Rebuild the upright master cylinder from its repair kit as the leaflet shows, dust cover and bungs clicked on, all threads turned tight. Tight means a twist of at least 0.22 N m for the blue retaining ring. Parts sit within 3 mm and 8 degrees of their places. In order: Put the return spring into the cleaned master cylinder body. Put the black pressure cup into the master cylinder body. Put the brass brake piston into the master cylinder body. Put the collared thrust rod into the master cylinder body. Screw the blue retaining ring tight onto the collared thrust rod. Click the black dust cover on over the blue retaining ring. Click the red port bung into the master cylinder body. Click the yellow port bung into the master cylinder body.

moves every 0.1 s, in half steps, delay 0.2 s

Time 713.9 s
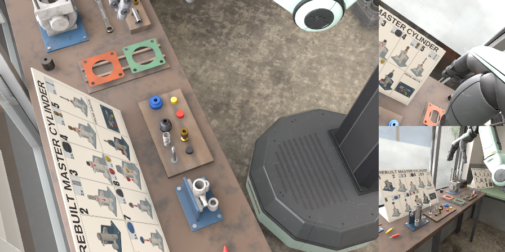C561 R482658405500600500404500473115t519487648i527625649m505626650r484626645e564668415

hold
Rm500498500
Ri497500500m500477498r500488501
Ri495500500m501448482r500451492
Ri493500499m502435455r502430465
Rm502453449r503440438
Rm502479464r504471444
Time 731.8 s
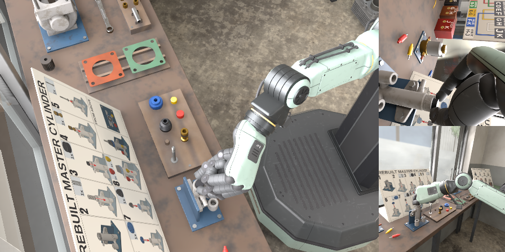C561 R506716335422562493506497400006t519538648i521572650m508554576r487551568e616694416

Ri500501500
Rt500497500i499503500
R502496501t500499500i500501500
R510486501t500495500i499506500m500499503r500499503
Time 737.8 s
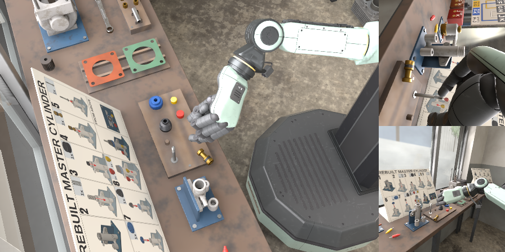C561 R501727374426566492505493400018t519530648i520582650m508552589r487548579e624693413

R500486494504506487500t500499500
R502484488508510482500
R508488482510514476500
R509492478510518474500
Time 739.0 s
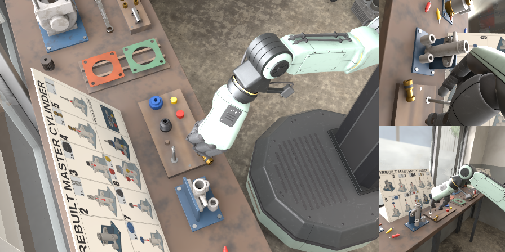C561 R506726366456585529467514407019t519530649i520583651m508552589r487548579e612694413

R509514484501532511500
R508518488497530516500
R507520490494528519500
R507520492494522519500
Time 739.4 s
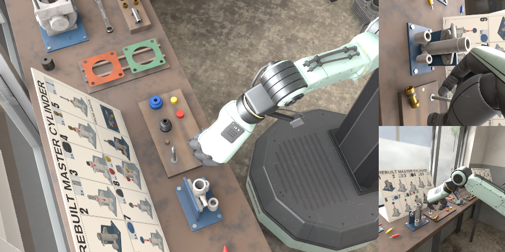C561 R508728363462582542443515419019t519530649i520583651m508552589r487548579e612694413

R504520495493518517500
R503514499494510511500
hold
hold
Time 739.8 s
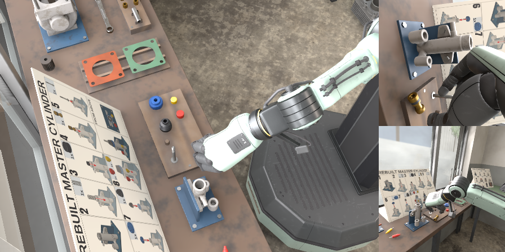C561 R509732361459579545428502431019t519530649i520583651m508552589r487548579e615694416

R500502500500500500500i500499500
R500516500t500501500i500498500
R500528500500502500500t500506499i500494499m500500499r500500499
R500538500t500501500i500499500m500501500r500500501
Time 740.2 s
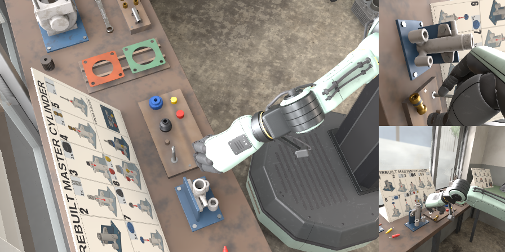C561 R509733361458579545427501432019t519530649i520583651m508552589r487548579e616694417

R500540500t500501500
R500532500m500500501r500500501
R500520500i500498500
Rt500504500i500495500
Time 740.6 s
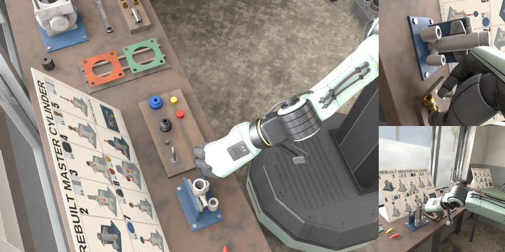C561 R509742361459579546426501432016t519532648i521581650m508553589r487548580e616694417

R502504501i500495500
Rt500504500i501494500
Rt500504500i501493499
Ri501492499
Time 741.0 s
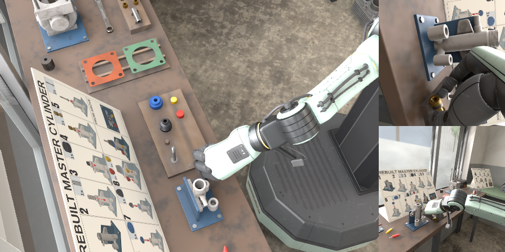C561 R509743361458579545427500432012t519535648i520579651m508552590r487548580e616694417

Rt500504500i501492499
Rt500504500i501494500
Ri501496500
Rt500504499i501493498m500500499r500500499
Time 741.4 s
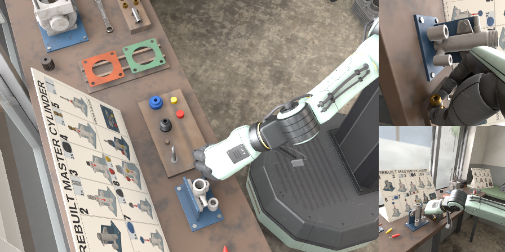C561 R509743361458579545427500432006t520538649i521575651m508552590r487548580e616694417

Rt501509497i502487495m500500496r500500496
Rt501514495i503482493
Ri503483494m500500496r500500496
Rt502515495m500500496r500500497
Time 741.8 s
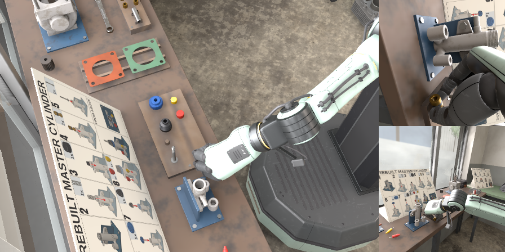C561 R509743361458579545427500432004t519540649i521573651m508552588r487548579e616694417

R501494503m500500496r500500497
R501484503499500497500m500500496r500500497
R497476501489504496500t501512496i502486496m500500496r500501497
R497474503479510493500t501508498i501491498m500500496r500501497
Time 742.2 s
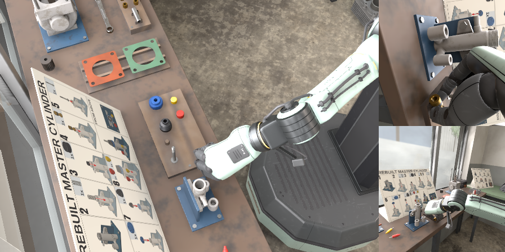C561 R510743361458579546427500432003t520540648i521572650m508553583r487548574e616694417

R496474505474512490500t501506498i501493498m500500497r500501497
R494478506470514488500m500501497r500501497
R491482510466514489500
R488484511466514489500t501508498r499502499
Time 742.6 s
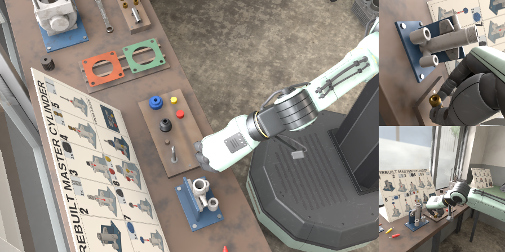C561 R509738362465586536423495437004t520539648i521572650m508553579r487550570e617694417

R488486511468514490500
R487488513468514490500
R487492515468514490500
R487494515468514490500
